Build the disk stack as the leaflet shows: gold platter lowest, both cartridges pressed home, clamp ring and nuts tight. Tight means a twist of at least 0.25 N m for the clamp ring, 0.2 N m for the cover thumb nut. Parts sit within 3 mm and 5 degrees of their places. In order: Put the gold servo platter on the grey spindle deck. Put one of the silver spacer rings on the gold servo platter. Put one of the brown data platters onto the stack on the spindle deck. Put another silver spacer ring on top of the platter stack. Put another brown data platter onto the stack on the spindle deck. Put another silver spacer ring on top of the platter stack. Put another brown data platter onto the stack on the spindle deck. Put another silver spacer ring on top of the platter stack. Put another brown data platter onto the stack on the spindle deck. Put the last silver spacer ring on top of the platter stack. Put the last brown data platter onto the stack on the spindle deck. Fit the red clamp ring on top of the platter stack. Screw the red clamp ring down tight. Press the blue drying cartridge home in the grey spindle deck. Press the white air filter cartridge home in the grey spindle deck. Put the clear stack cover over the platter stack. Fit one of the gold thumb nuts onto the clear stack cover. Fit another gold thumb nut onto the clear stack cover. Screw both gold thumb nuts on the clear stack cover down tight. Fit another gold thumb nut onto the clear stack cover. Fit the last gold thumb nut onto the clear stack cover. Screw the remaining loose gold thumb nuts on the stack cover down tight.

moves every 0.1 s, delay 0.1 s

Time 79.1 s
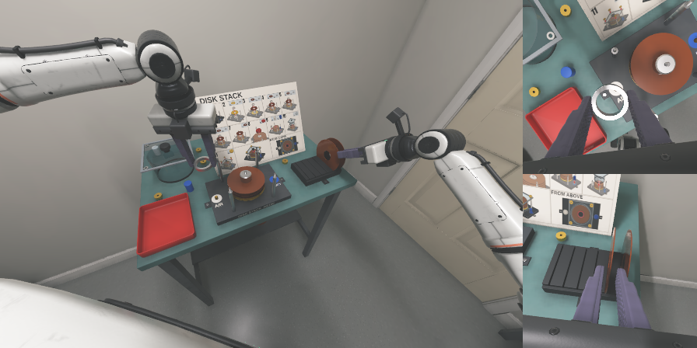C545 R573598373469564570591500541018e607577256 L466585346499599514600501501050e399522304 E515545

L553500518496501499500
L547503516497500499500
L533513512498500500500
L519523508499500500500
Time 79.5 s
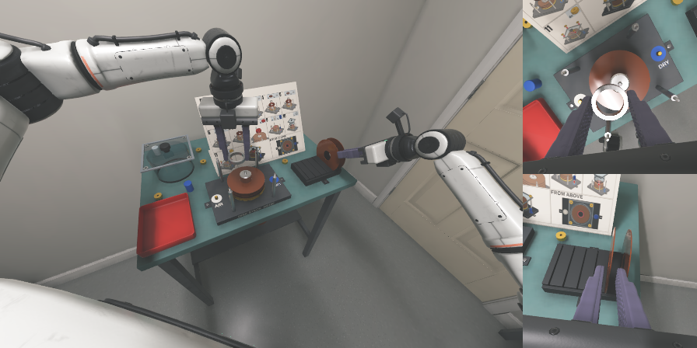C545 R573598373469564570591500541018e607577256 L485586352500600508600500501050e416521312 E515545

L507529504
L501530501e500510502
L499525500
L499517500
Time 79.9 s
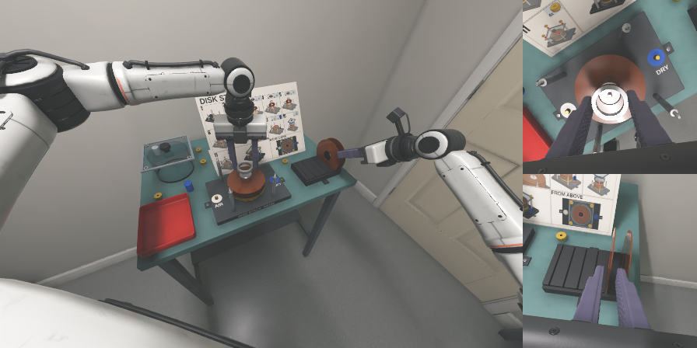C545 R573598373469564570591500541018e607577256 L488599354500600508600500501050e421527315 E515545

L499509500
hold
hold
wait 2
R498504504 L501504501
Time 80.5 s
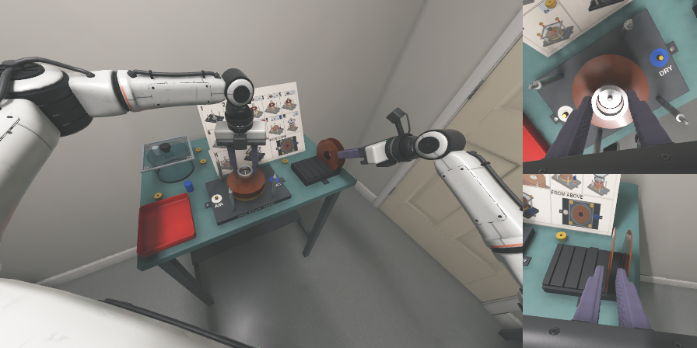C545 R573598373469564570591500541018e607577256 L488601354500600508600500501050e421528315 E515545

R496509509 L501509502
R495511512 L501514502
R496510511500500500482 L500516501500500500515
R497506506 L500515500
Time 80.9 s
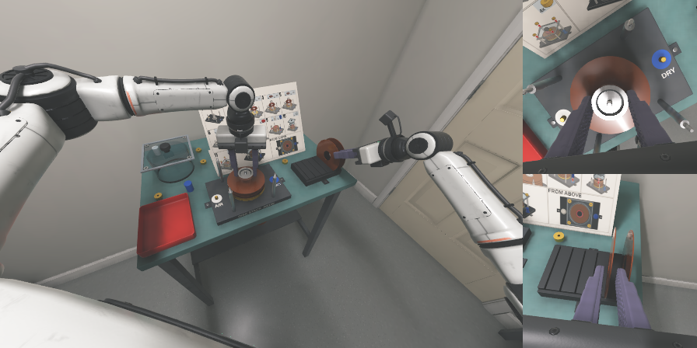C545 R571603378468565570591500541018e604578259 L488607355499600508600500501050e422530315 E515545

L500511500
L500506500
hold
hold
